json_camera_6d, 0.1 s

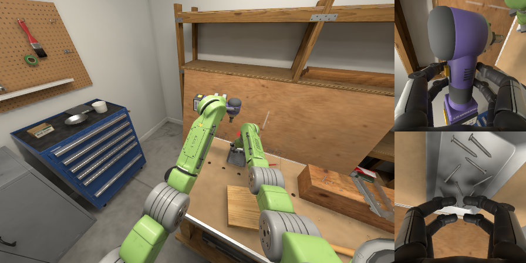R 282 128 929, 1 53 85, -100 -2 3, 10, tips 18 -13 130, 18 13 130, -18 13 130, -18 -13 131. L 114 -129 670, 27 -24 93, -12 95 28, 46, tips 18 36 146, 18 -26 146, -18 -26 145, -18 30 146. Base. Camera 708, 0 -78 -62
{"right": {"position": [0.282, 0.128, 0.929], "rotation": [-0.034, 0.850, -0.526, -0.999, -0.021, 0.030], "gripper": 0.010, "thumb": [0.018, -0.013, 0.130], "index": [0.018, 0.013, 0.130], "middle": [-0.018, 0.013, 0.130], "ring": [-0.018, -0.013, 0.131]}, "left": {"position": [0.114, -0.129, 0.670], "rotation": [0.956, 0.186, -0.226, -0.119, 0.952, 0.282], "gripper": 0.046, "thumb": [0.018, 0.036, 0.146], "index": [0.018, -0.026, 0.146], "middle": [-0.018, -0.026, 0.145], "ring": [-0.018, 0.030, 0.146]}, "base": [0.000, 0.000, 0.000]}

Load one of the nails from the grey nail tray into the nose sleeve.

{"right": {"position": [0.281, 0.142, 0.939], "rotation": [-0.028, 0.852, -0.523, -1.000, -0.017, 0.024], "gripper": 0.010, "thumb": [0.018, -0.013, 0.131], "index": [0.018, 0.013, 0.131], "middle": [-0.018, 0.013, 0.131], "ring": [-0.018, -0.013, 0.131]}, "left": {"position": [0.113, -0.131, 0.667], "rotation": [0.956, 0.186, -0.226, -0.119, 0.952, 0.282], "gripper": 0.031, "thumb": [0.018, 0.008, 0.138], "index": [0.018, 0.010, 0.130], "middle": [-0.018, 0.010, 0.129], "ring": [-0.018, -0.014, 0.124]}, "base": [0.000, 0.000, 0.000]}
